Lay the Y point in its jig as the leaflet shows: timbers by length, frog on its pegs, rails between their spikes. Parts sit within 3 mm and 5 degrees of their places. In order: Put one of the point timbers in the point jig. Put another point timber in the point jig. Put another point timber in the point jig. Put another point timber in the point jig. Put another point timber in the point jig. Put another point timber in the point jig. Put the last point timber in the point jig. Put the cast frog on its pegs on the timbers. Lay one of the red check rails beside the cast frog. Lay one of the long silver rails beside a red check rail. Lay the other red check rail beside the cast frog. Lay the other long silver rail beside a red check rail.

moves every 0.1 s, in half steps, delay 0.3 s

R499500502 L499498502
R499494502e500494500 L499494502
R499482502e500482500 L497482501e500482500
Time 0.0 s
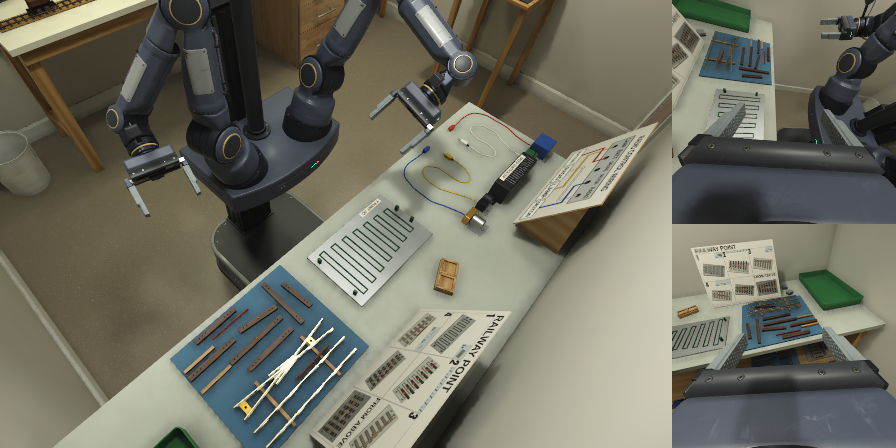C557 R420693383553536423418497442110e432610449 L543676431428553454437480575110e538618514

R498464499e500466500 L498466499e500466500
R498452499e504458506 L498452499e499458502
R499442502e512458514 L499442502e497454503
R499448502e509458510 L499448502e497456501
R499458502e500458500 L499456502e500458500
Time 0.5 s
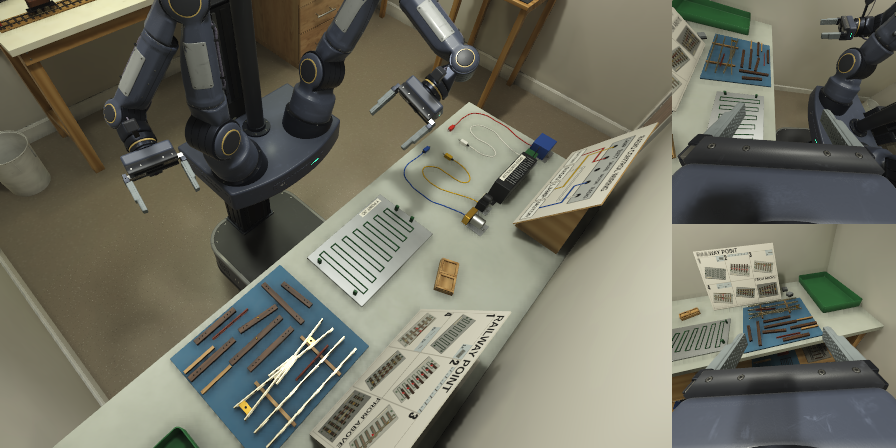C557 R420687383553536423419497442110e433607449 L543671431428552454437480575110e538614515

R498460499e497458497 L497458501e500458500
R497462501e495458496 L497462501e501460498
R499472502e485456483 L499472502e503460497
R499488502
hold
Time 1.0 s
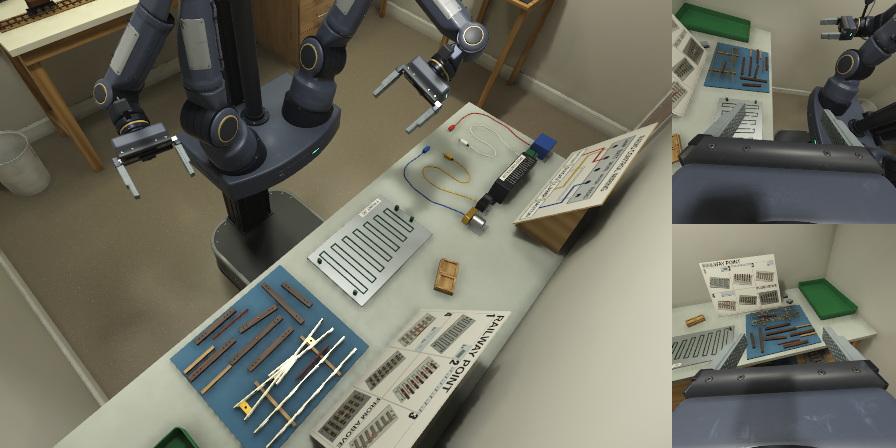C557 R420675383553536423418497442110e434595451 L543658431428553454437480575110e538602515

hold
hold
hold
B500499498
L498498499 B503491488
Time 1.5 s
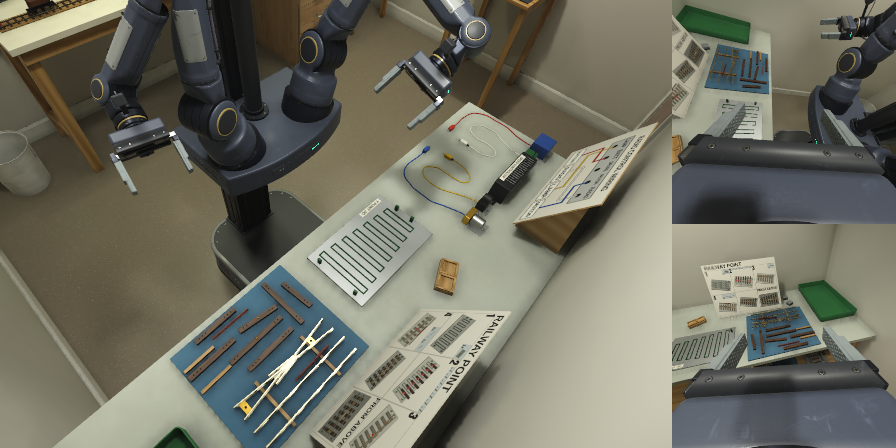C557 R420672383553536423418497442110e432590449 L543656431428552454437480575110e538597514

B507476472
B511462455
B514453443
B515449438
B514452442
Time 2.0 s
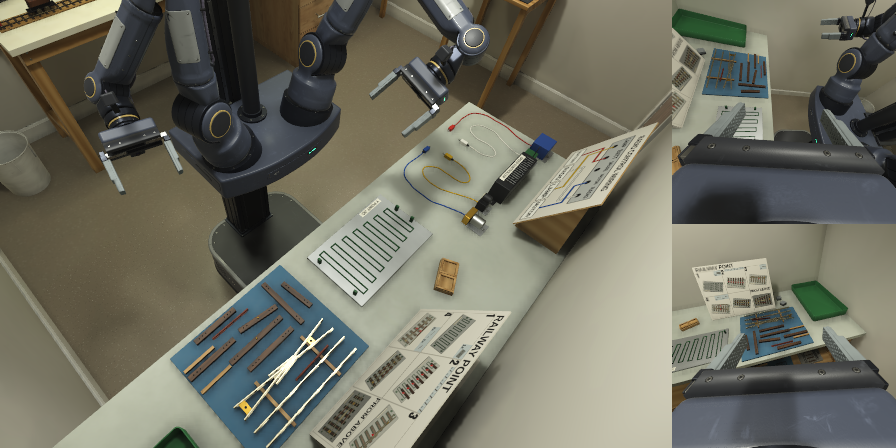C557 R412672380549535420415496447110e429590446 L538656422426552458441480578110e537597507

B511461452
R501496506 B507474467
B503488485
hold
hold
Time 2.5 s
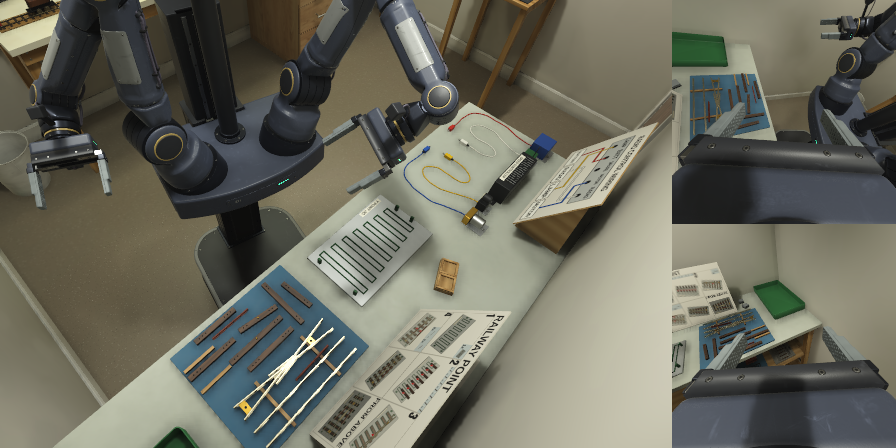C557 R378673368532536412406497465110e408590430 L509656383419553475459479589110e527597468

hold
hold
hold
hold
hold
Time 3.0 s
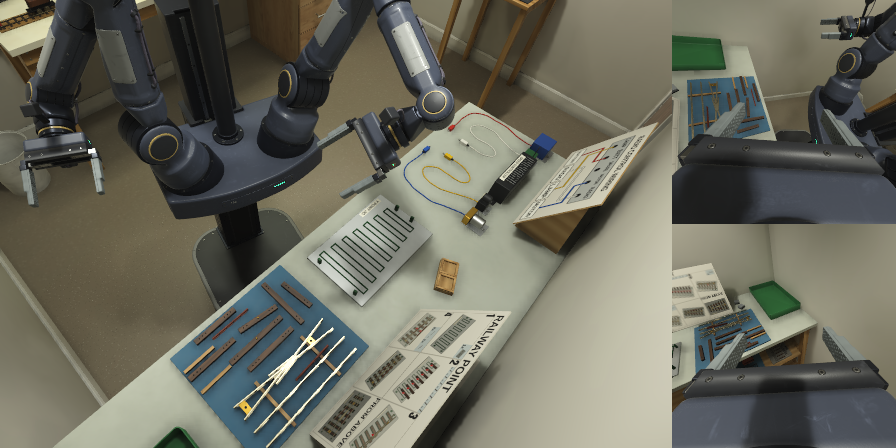C557 R377672369530536412406497466110e406590429 L508656382419552475460480589110e525597463

R500500502500500500460 L511498505500496500500
R500500502500500500460 L529498508500490500500
R500498502500500500460 L560500518500480500500
L587500529500472500500
R500498502500500500460 L598498539500468500500
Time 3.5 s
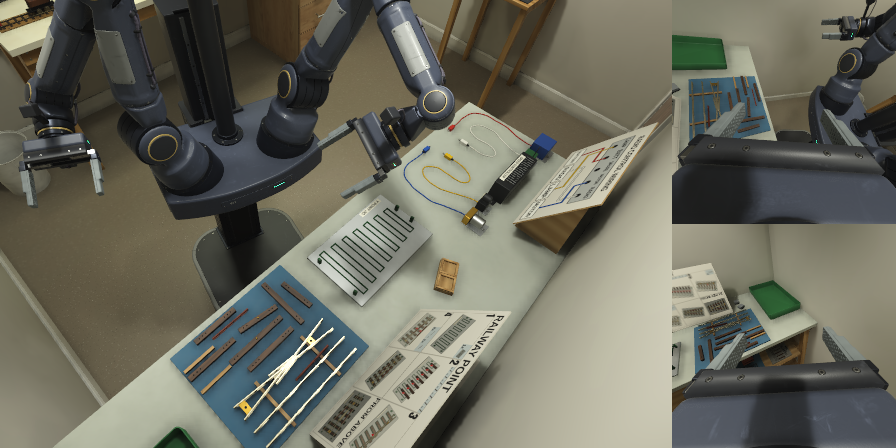C557 R376672368530536412406497466110e406590429 L509656382419553474458480588110e525597463

R498500502500500500460 L601498545500466500500
R498500502500500500460 L594500550500466500500
R498500500500500500466 L592500556500466500500
L587500561500466500500
L584498567500466498500
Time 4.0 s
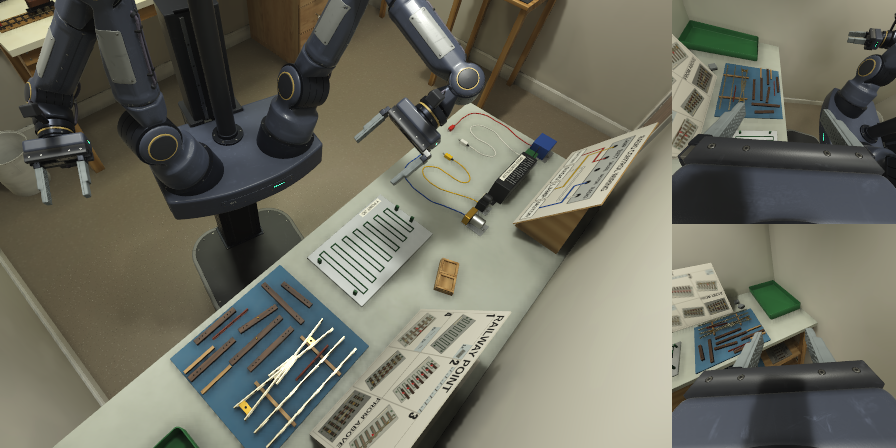C557 R376672369530536412406497466053e406590429 L533656391429552453436479574110e525597471

L579498575500464498500
L573500576500466500500
L567500579500468500500
L563500579500468500500
L541498560500476500500
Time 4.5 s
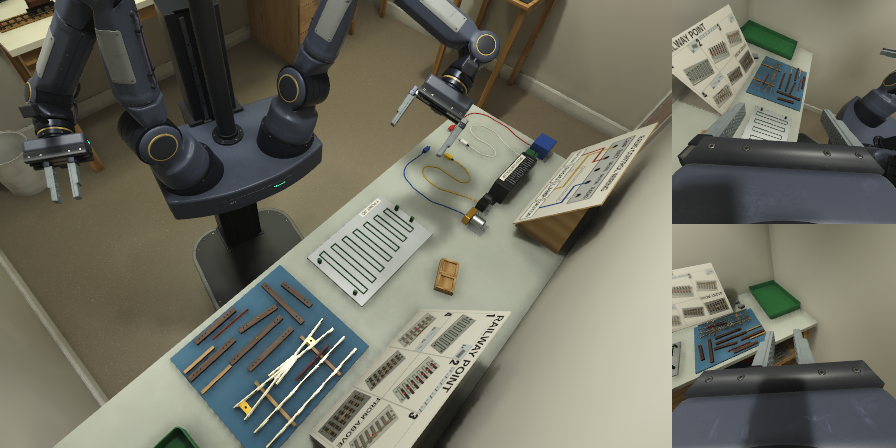C557 R376672369530536412406497466026e406590429 L556656409448552432415480549110e522596480

L522498535500486500500
L508500515
L501500504
hold
hold
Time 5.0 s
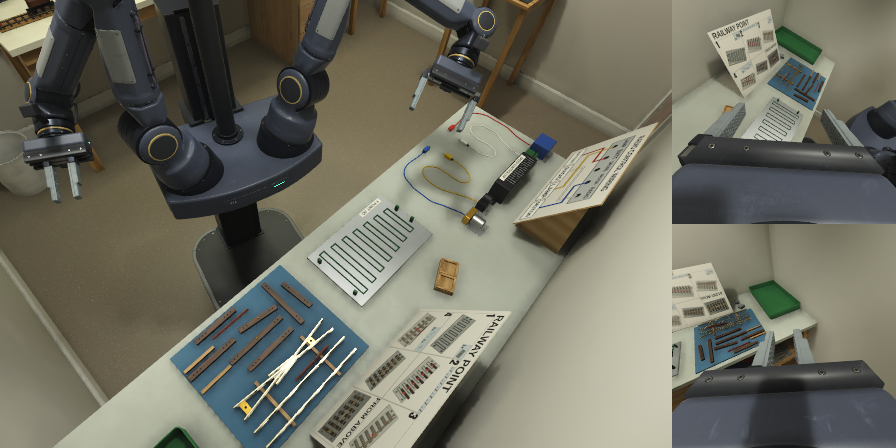C557 R376672369530536412406497466026e406590429 L568656424464552423407480530110e519595484

hold
hold
R498500502 L496498499
hold
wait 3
R500502498
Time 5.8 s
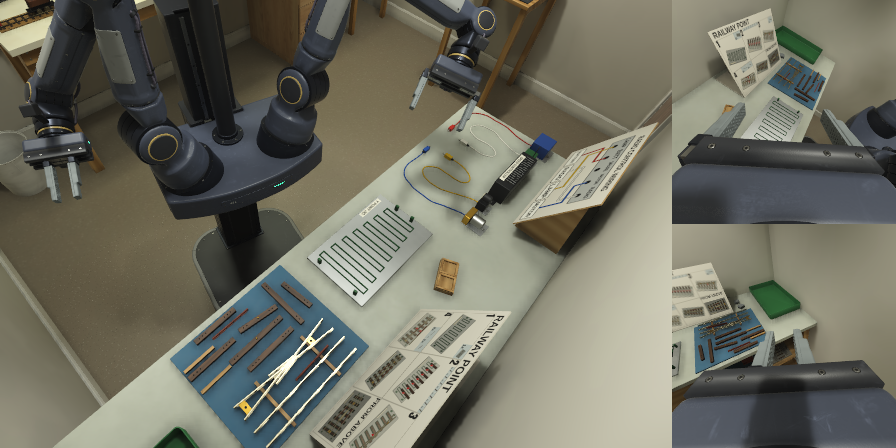C557 R376672369530536412406497466026e406590429 L568656425464552423407480530110e518595484

R503506492502498498500
R508514485506494497500
R513522479511490495500e480500501
R520530472515488496500e475500503
R529534465519486496500e472500500 L498498500
R537538460520484499500e466500496
R548542458522480499500e463502493
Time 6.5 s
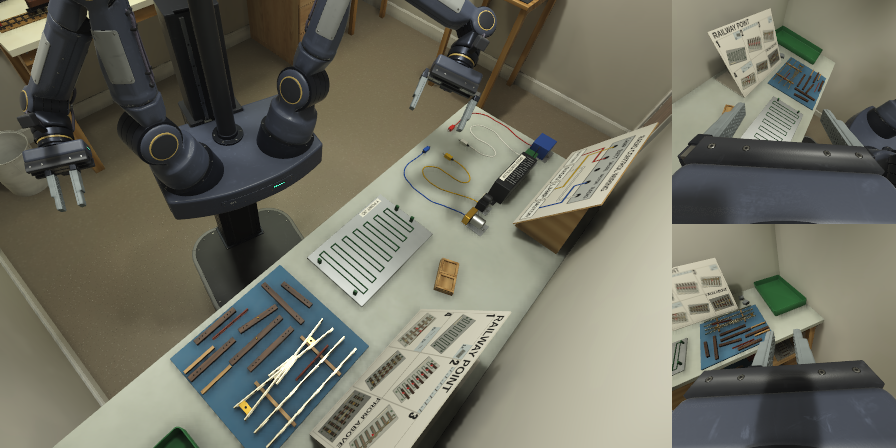C557 R379676365536540416408501461026e403590428 L568656425464552423407480530110e518595484

R558544455524478501500e459504489
R569544452522480505500e458506485
R580540454519480506500e456506478
R595536454519478508500e457508472
R602528457515480510500e460508465
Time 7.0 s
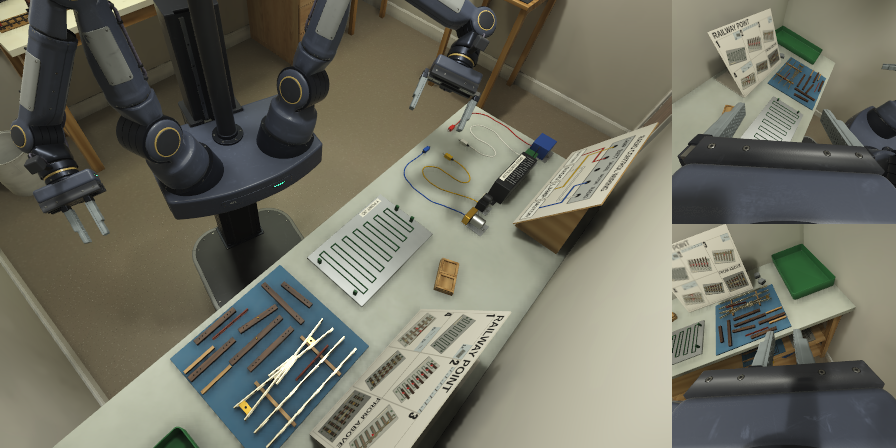C557 R391687353550555433416511447026e393590426 L568656424464552423407480530110e518595484

R612520462511482509500e465508457
R619514469509486509500e470508450
R622506477505488507500e479510445
R628500490503490506500
R630496505503492506500
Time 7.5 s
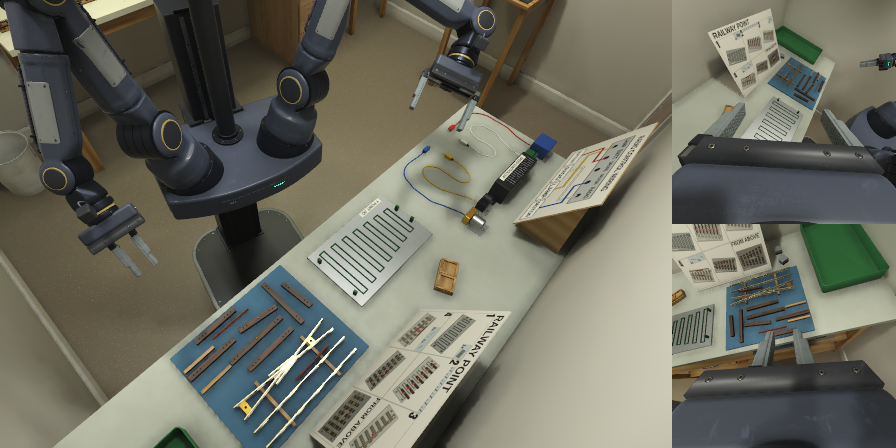C557 R419695342555568451426513434026e382592417 L568656424464552423407480530110e518595484

R632490521503494504500
R628488538503494504500
R622486556501494504500
R612486573501494506500
R602484586501494506500
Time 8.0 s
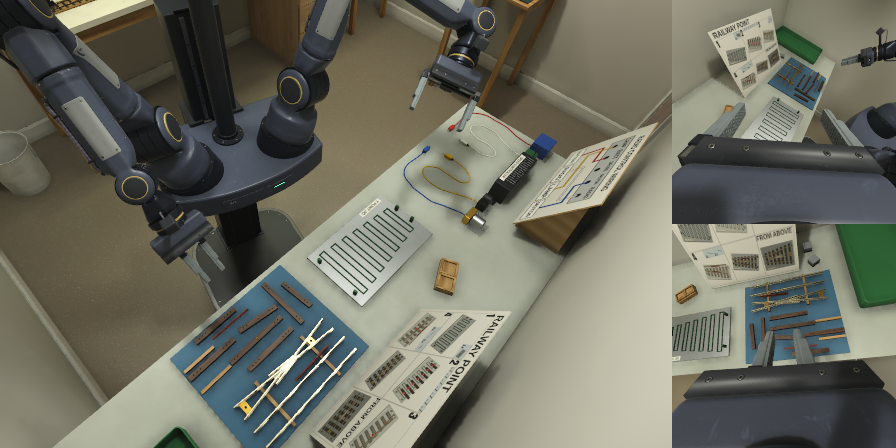C557 R454695342554573459431511429026e380594401 L568656424464552423407480530110e518595484

R587486594501494506500
R568488595501494506500
R554490596499494506500
R540490594499494506500
R529492588499494506500
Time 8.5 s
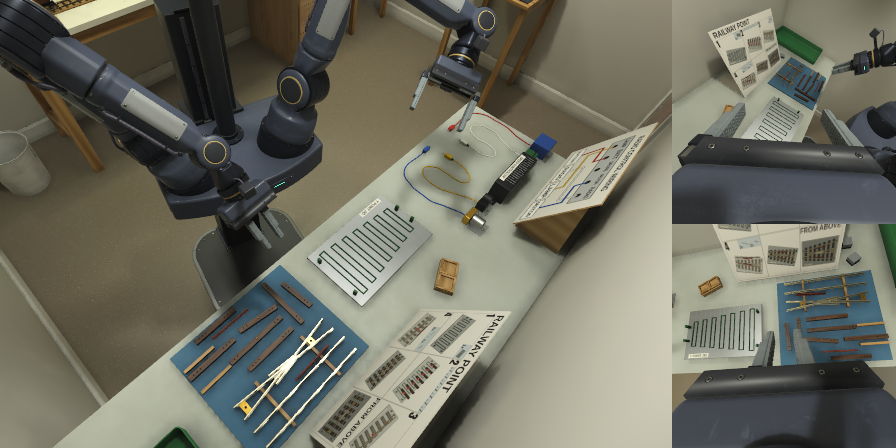C557 R482692363552577462434508426026e390596388 L568656424464552423407480530110e518595484

R518494581497494506500
R511494572497496506500
R505494559497498506500
R500496546498498504500
R498498532500498502500
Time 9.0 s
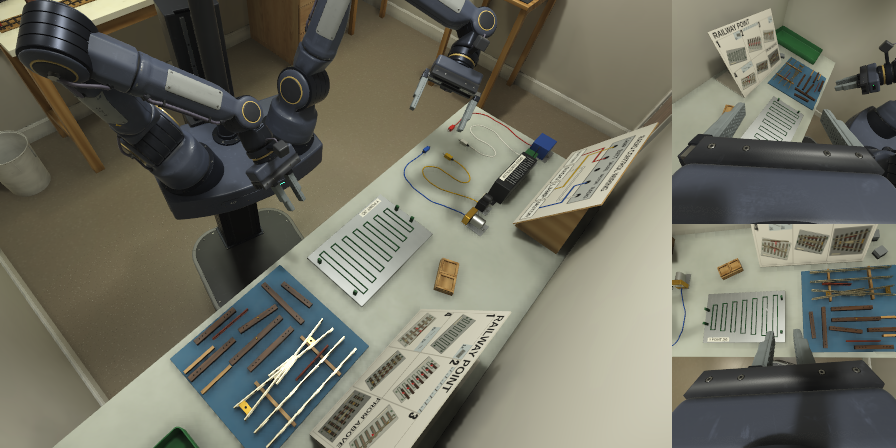C557 R491690386549579463437503422026e403596386 L568656424464552423407480530110e518595484

R497498520500498502500
hold
R498500502
hold
hold
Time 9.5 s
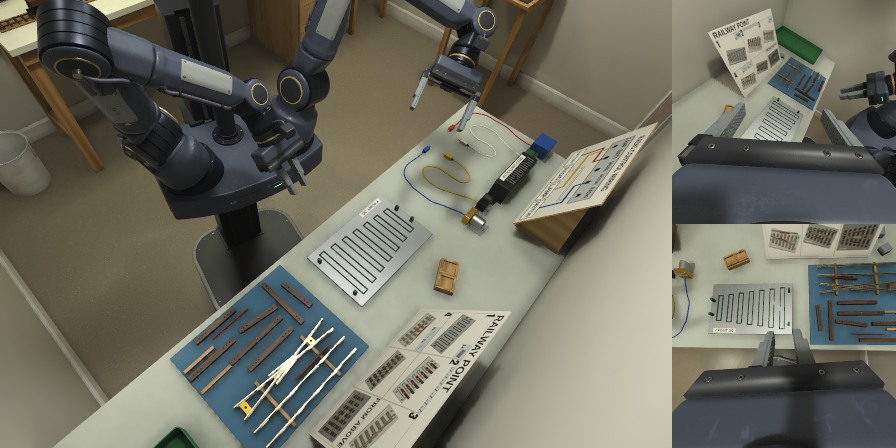C557 R492689396547580463438500421026e409595387 L568656424464552423407479530110e518595484

hold
hold
R496498501
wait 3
R495508493
R494522483
R492548465
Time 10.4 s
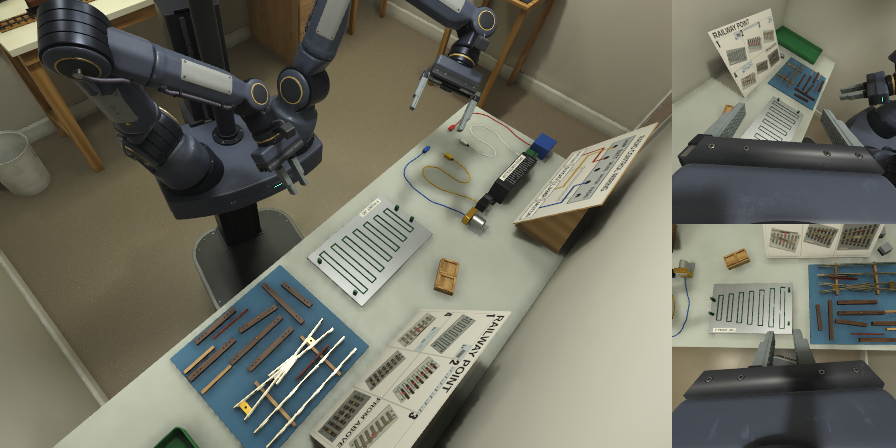C557 R492689396547580463438500421026e409595387 L568656424464552423407479530110e518595484

R490570450498500498500
R489582442
R487584442e548540440
R487584442498500498500
R487582442
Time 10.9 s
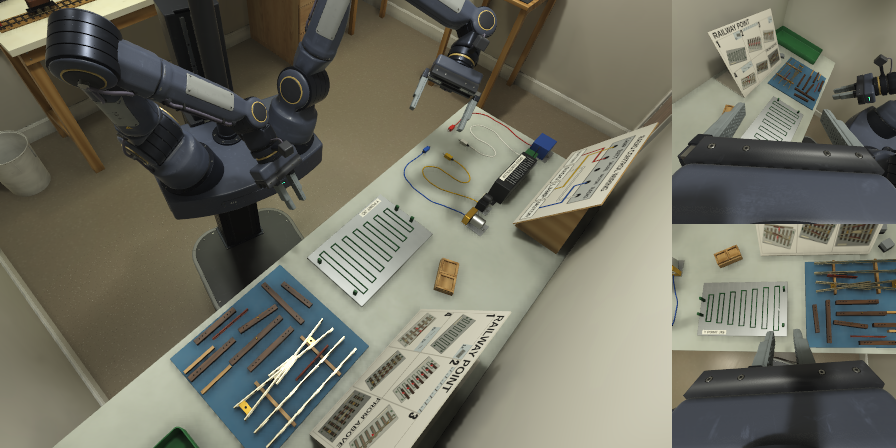C557 R491699389547580463438500421026e414598383 L568656424464552423407480530110e518595484

R489584440498498498500
R489580440499498496500
R489582442
R489578444498500498500
R491556461
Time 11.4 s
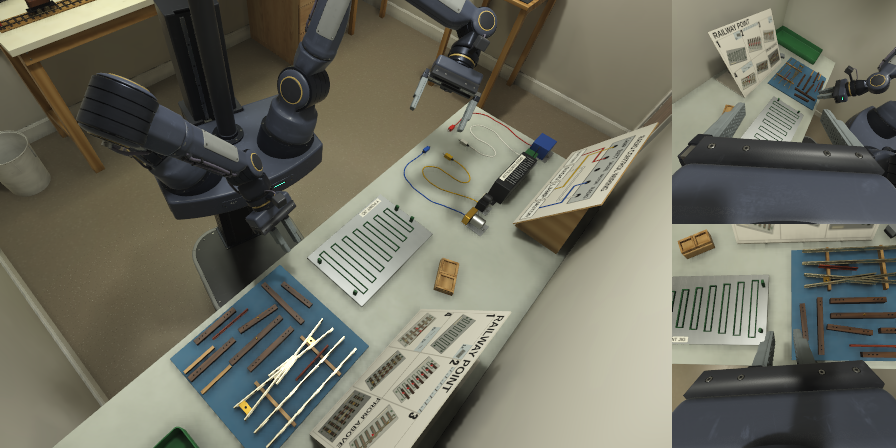C557 R488722373548579462438500421026e426612365 L568656424464552423407479530110e518595484

R495532477
R497512490
hold
R498498502
hold
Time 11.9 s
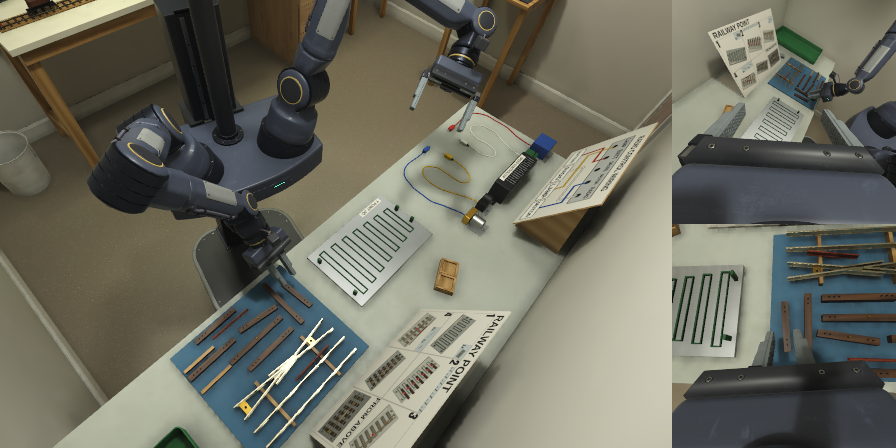C557 R486739360549578462439500421026e427629350 L568656424464552423407480530110e518595484

hold
hold
hold
R500498502
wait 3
R507510493
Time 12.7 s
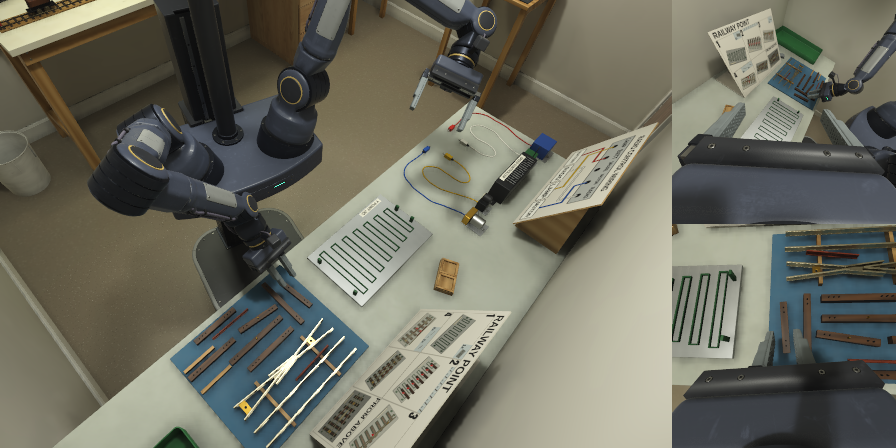C557 R486740360549578462439500421026e427630350 L568656424464552423407480530110e518595484

R518520482
R527528475
R527530475
R518530484
R507528495
R500520500
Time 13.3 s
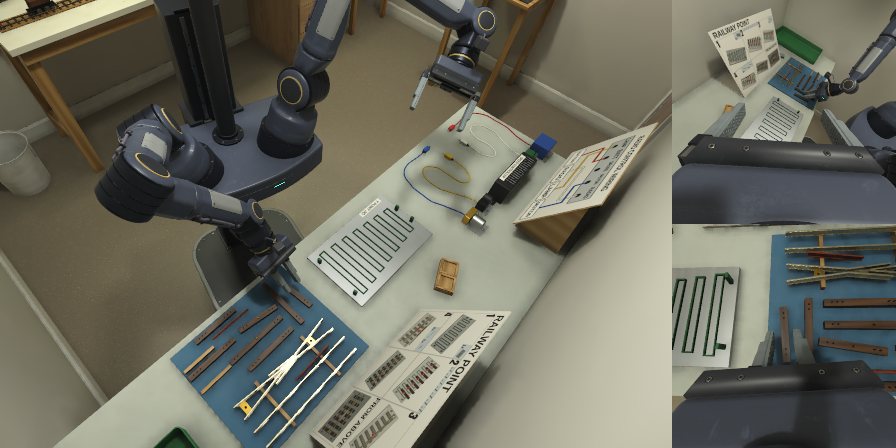C557 R490743357549578462439500421026e429633348 L568656424464552423407479530110e518595484

R498514500
hold
hold
hold
R498498502500500498474
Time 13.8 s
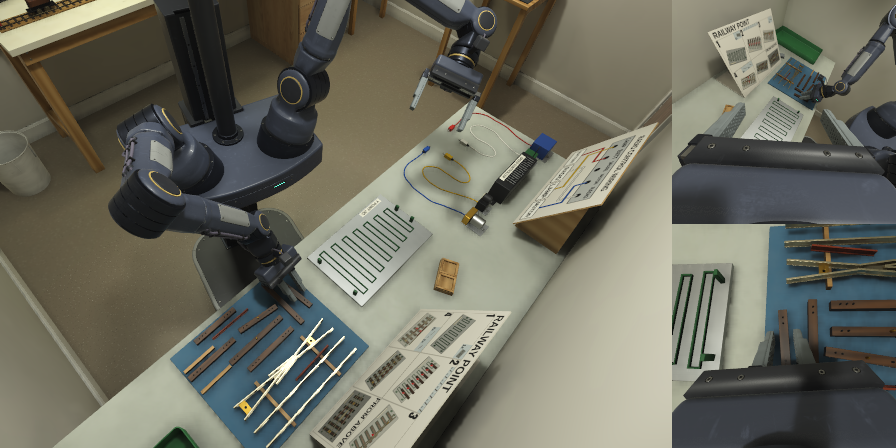C557 R493750355549578462439500421026e432640346 L568656424464552423407480530110e518595484

hold
hold
hold
hold
hold
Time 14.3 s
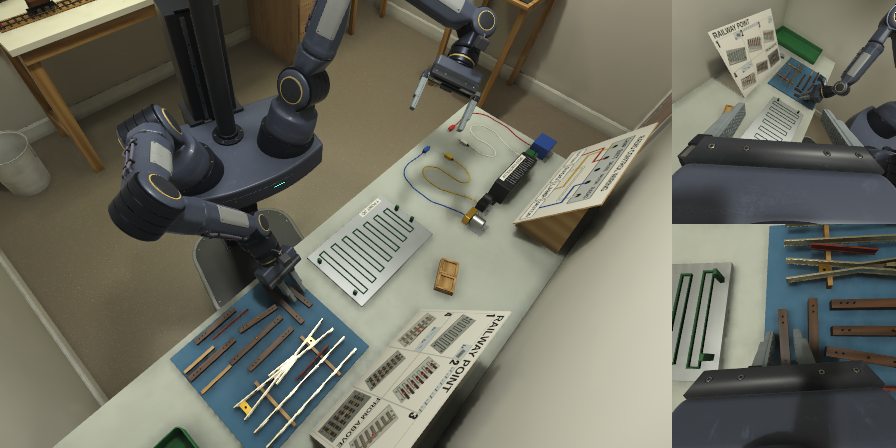C557 R493750355550578462439500421026e431641345 L568656424464552423407480530110e518595484

hold
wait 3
R500488502
R505474507
R525452525
R545436542500502500500
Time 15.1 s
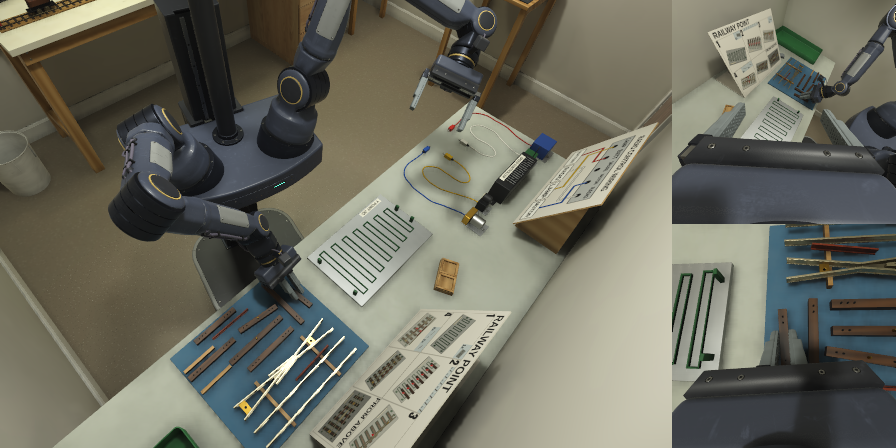C557 R493750355550578462439501421013e431641345 L568656424464552423407479530110e518595484

R560428554
R567430559498504500500
R573438564
R576450568500502500500
R578472570502502500500
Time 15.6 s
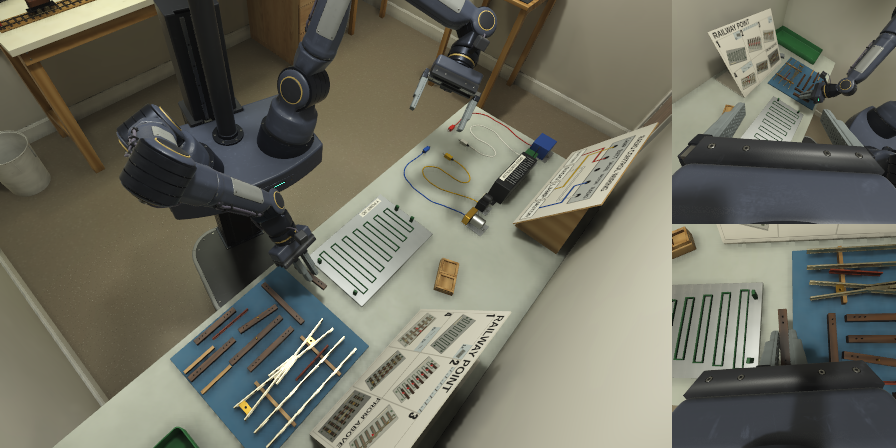C557 R503736364550578461438501422013e437629354 L568656424464552423407480530110e518595484

R579490573500504500500
R583498573
R583498573500502498500
R583498573500502498500
R581502575500504498500
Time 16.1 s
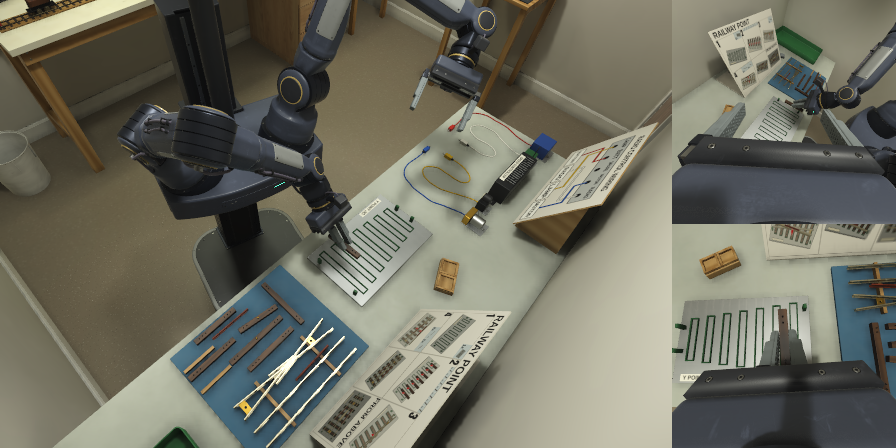C557 R525727383548578459435500424013e453625370 L568656424464552423407479530110e518595484

R579514573
R580528571500502500500
R574544566500502500500
R571554563500502498500
R567560561
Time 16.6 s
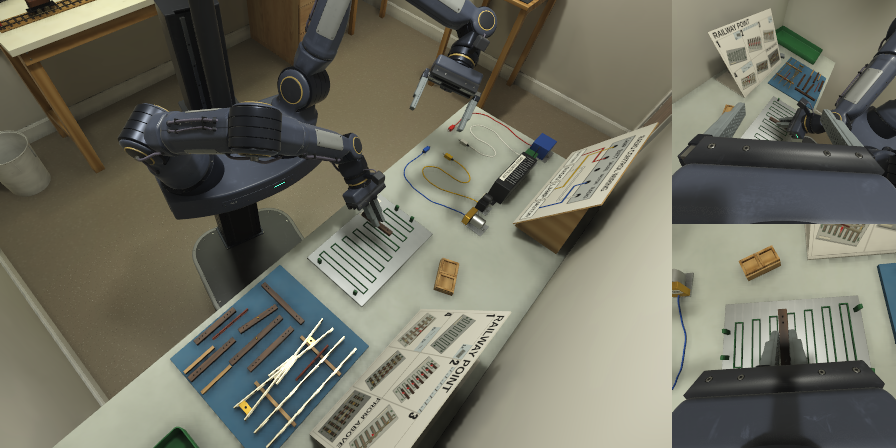C557 R548730402547578458433500426013e471634386 L568656424464552423407480530110e518595484

R558556552500502498500
R538546535
R516528516
hold
R498500500
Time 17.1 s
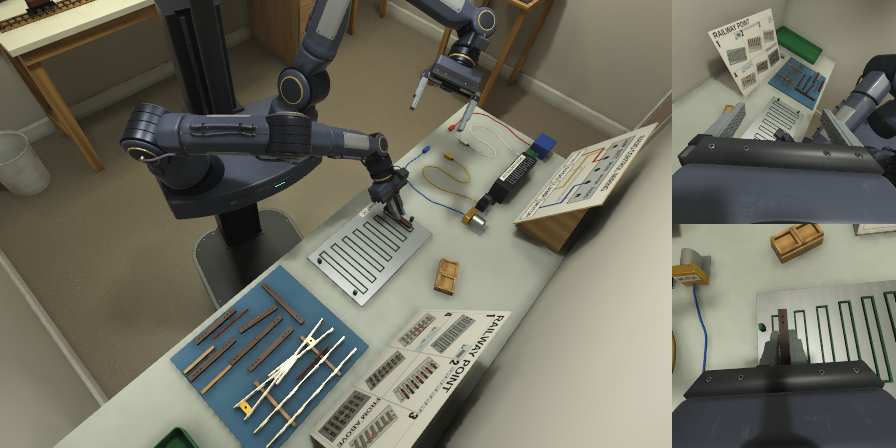C557 R566745418545578457431500427013e485654404 L568656424464552423407479530110e518595484

hold
R498498500
hold
R498502500
R498506500
R496508499
R496508501
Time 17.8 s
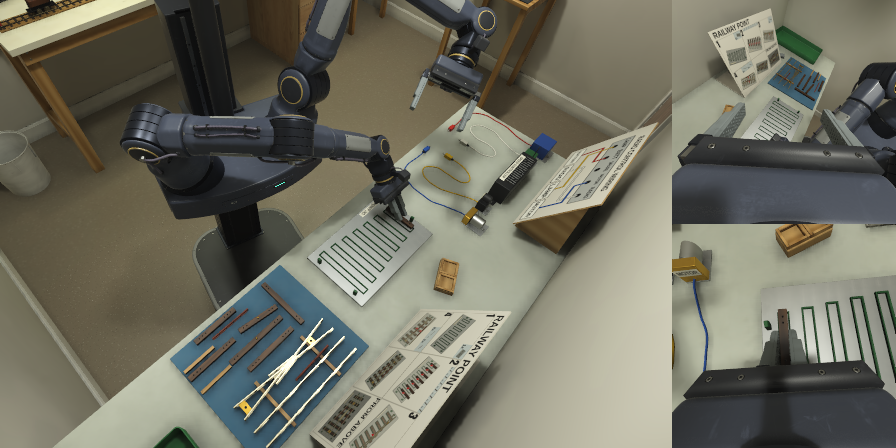C557 R567747419546578457432501427013e486658406 L568656424464552423407479530110e518595484

R496508501
R498506502
hold
hold
hold
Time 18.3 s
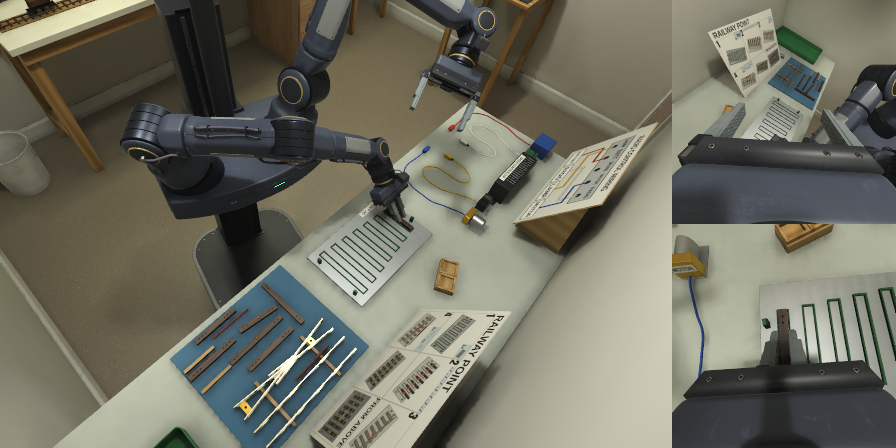C557 R567750419546578457432501427013e487660407 L568656424464552423407479530110e518595484

R498498500500500500511
hold
hold
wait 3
R496494499
R496484499
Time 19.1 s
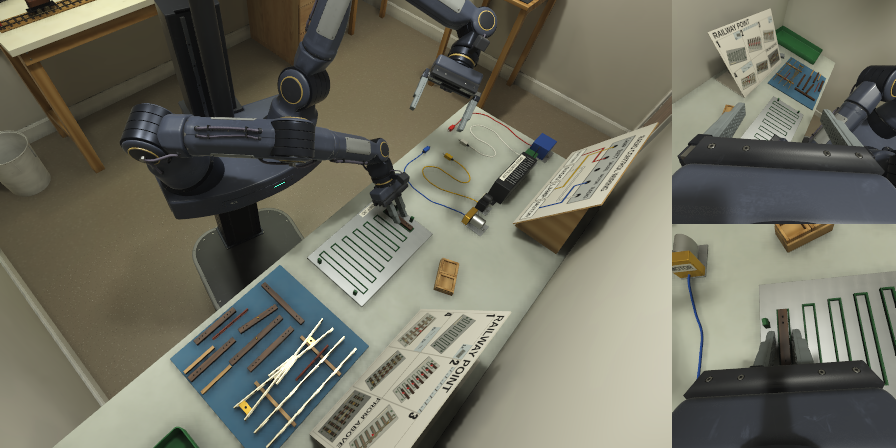C557 R567750419546578457432500427024e487660407 L568656424464552423407479530110e518595484

R489468495500504500500
R474448483500512500500
R458446464500522500503
R440464450500532500500
R425482440500538500500
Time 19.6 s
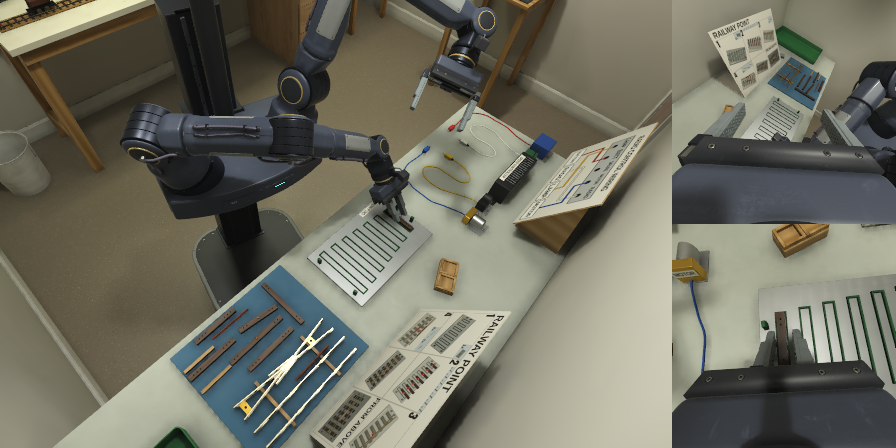C557 R566745418545578456430500429024e486658406 L568656424464552423407479530110e518595484

R423492438500540500500
R423498438500540500503
R421500438498540502500
R421500438500540502500
R425498440500540500500
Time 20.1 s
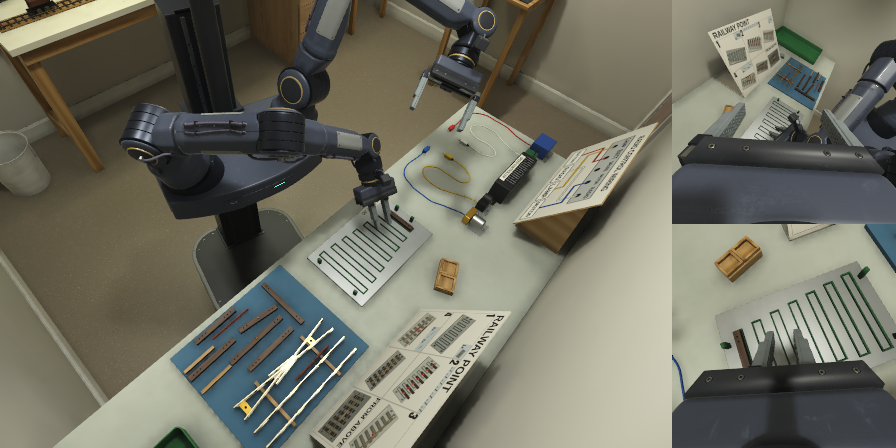C557 R549739404530578445411501453027e482647398 L568656424463552423407479530110e518595484

R421498438500540500500
R423498440500540502500
R423498440500540502500
R423498440500540500500
R423498440500538500500
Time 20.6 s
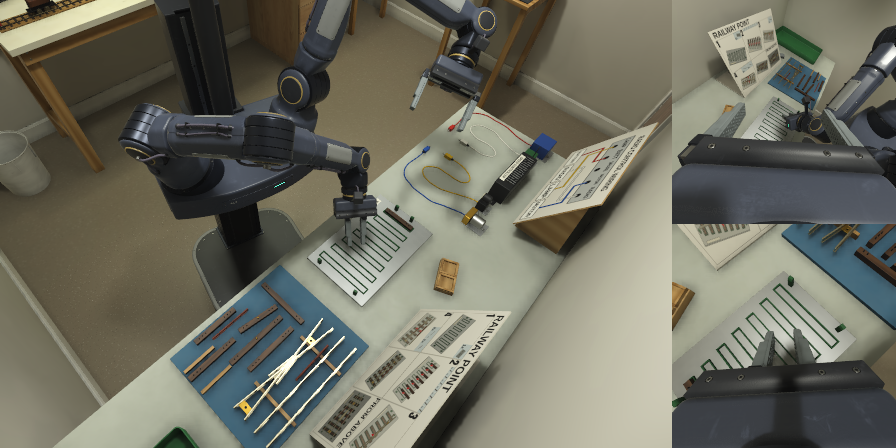C557 R529739387508578438401501488027e477642389 L568656424464552423407479530110e518595484

R421498440500540500500
R423498440500540500500
R423500440500540502500
R423500440500540502500
R423498442500540500500
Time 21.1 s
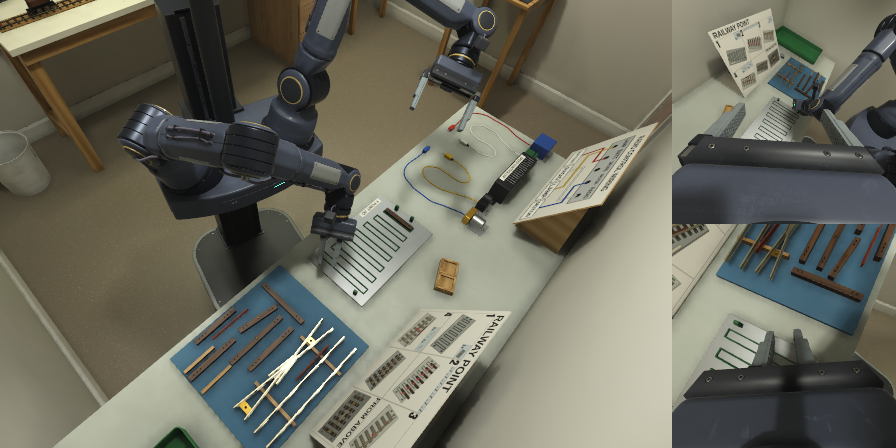C557 R509739371485578439403501525027e470639378 L568656424464552423407479530110e518595484

R423498442500540500500
R423498442500538500500
R425500442500538500500
R424500444500538500500
R437502454500532500500
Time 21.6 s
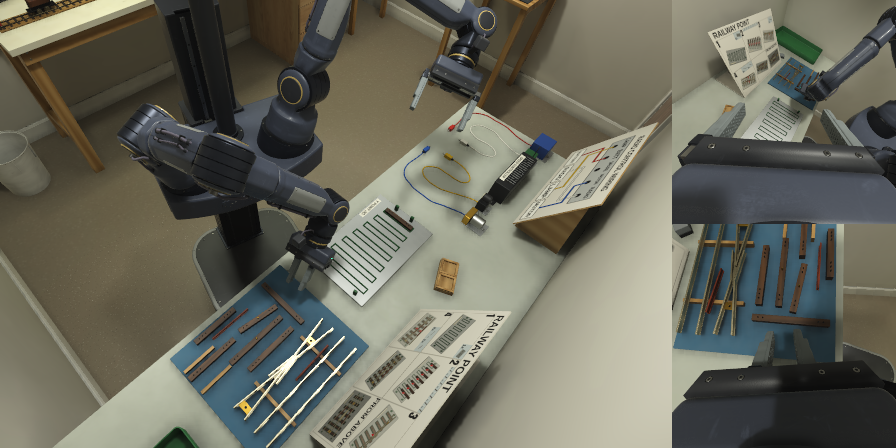C557 R488739355464578449419500558027e460637367 L568656424464552423407479530110e518595484

R458502468500522500500
R478504485500510500500e486508484
hold
hold
hold
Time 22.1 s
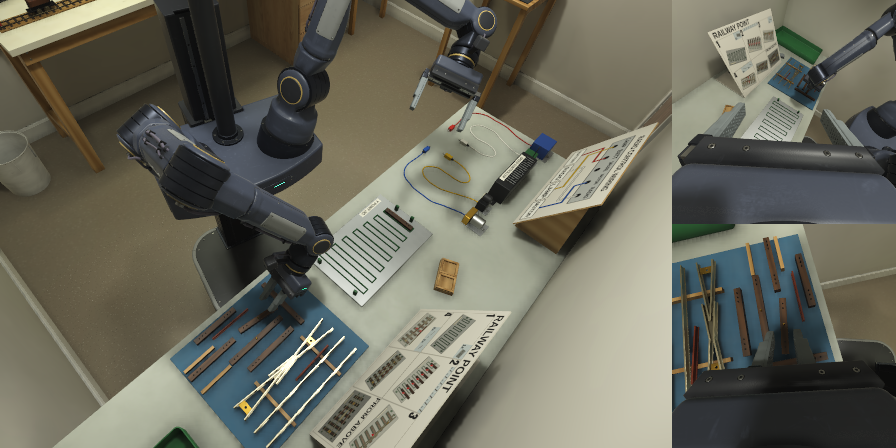C557 R473739343451578461437500578027e449636358 L568656424464552423407480530110e518595484

R489508493
R478520483
R471528478
R469530476
R476532483
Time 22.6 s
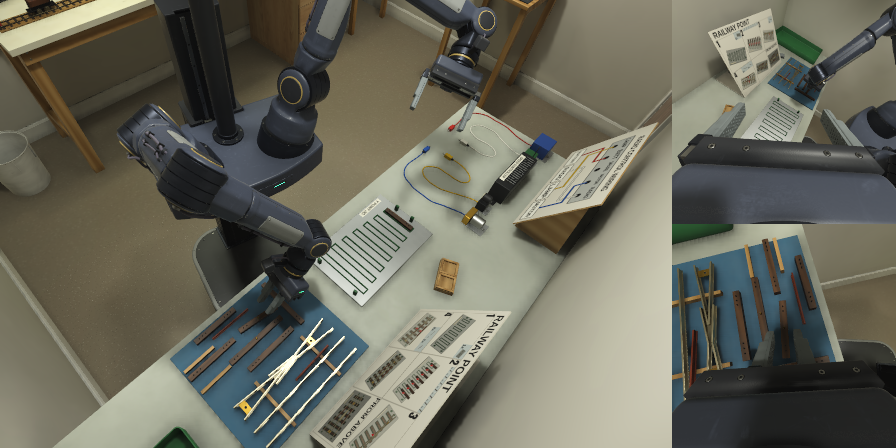C557 R472741342451578461438500578027e448637357 L568656424464552423407479530110e518595484

R489528493
R498520500
R498514502
hold
hold
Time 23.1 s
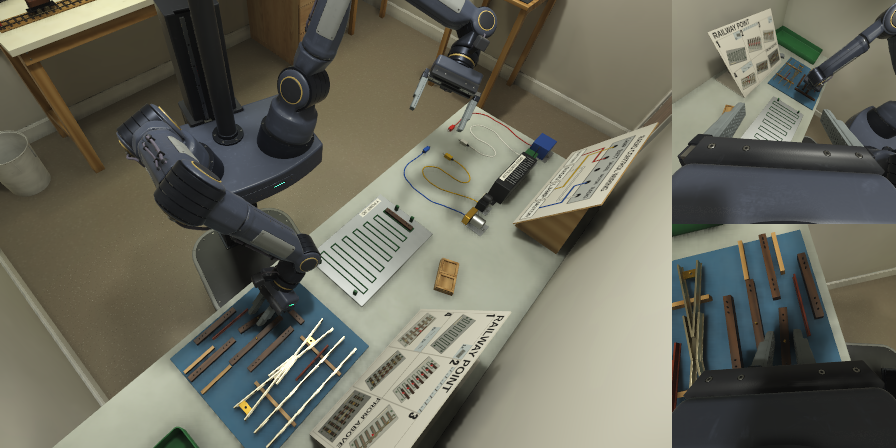C557 R467749337451578461437500578027e447641353 L568656424464552423407479530110e518595484

R498498500500500500473
hold
hold
hold
hold
hold
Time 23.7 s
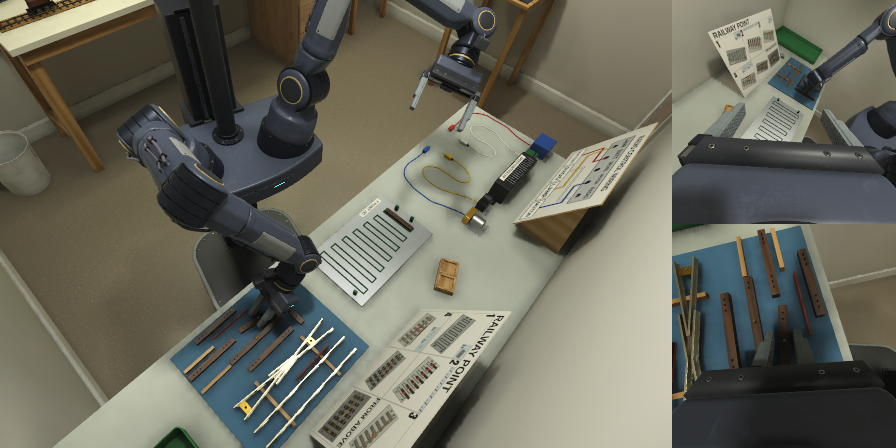C557 R467750337451578461437500578022e448642353 L568656424464552423407479530110e518595484

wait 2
R498492502
R500480502
R511456511500494500500
R526438521500486500500
R546436538500474500500
R560448550500468500500
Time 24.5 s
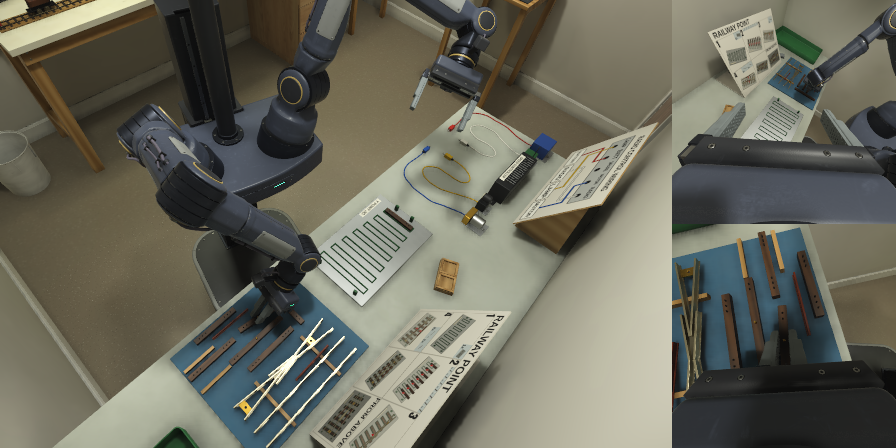C557 R467749337451578461437500578013e447641354 L568656424464552423407479530110e518595484

R568468555500464500500
R568486555500462500500
R566498555500462500500e539508529
R567500557500462500500
R569498557500462500500
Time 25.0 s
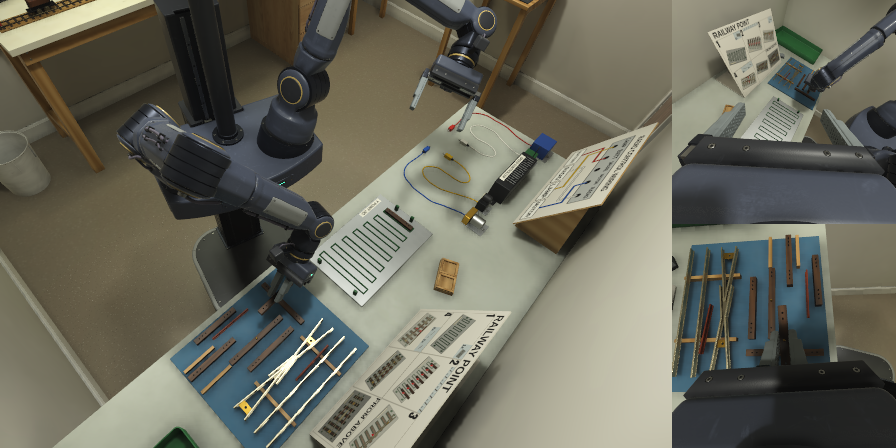C557 R480735348462578451421500561013e451632362 L568656424464552423407479530110e518595484

R570500555500462498500
R570500555500462498500
R569500557500462500500
R567498557500464500500
R569498557500462498500
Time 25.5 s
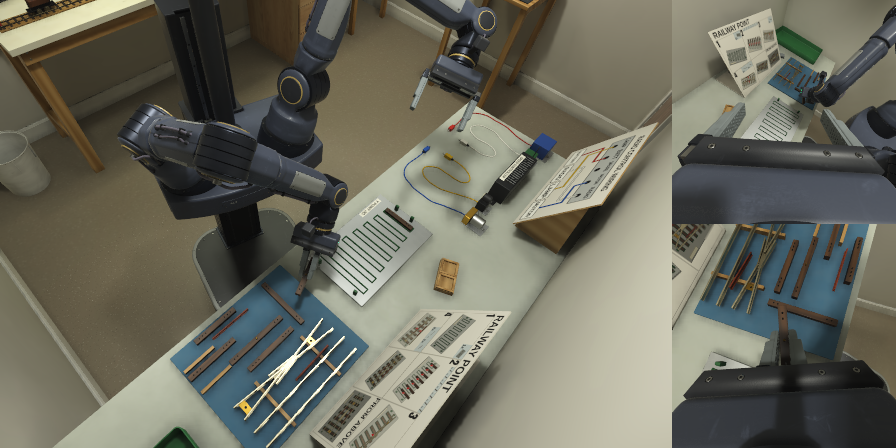C557 R499735362481578440405500530013e461633371 L568656424464552423407479530110e518595484

R568498555500462498500
R569500557500462500500
R569498557500462500500
R567498557500462498500
R569498559500462498500e519518525
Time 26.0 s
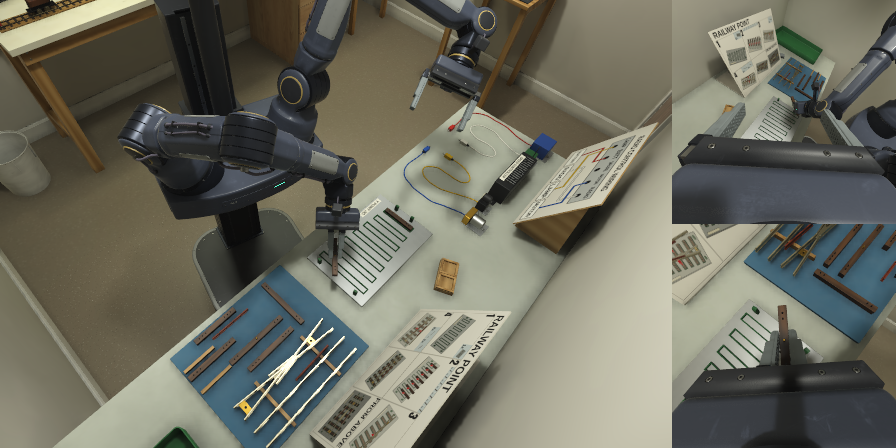C557 R518735377502578438400500496013e470636381 L568656424464552423407479530110e518595484

R567500557500462500500
R569498557500462500500
R569500557500462498500
R569512559500462498500
R565528557500464498500
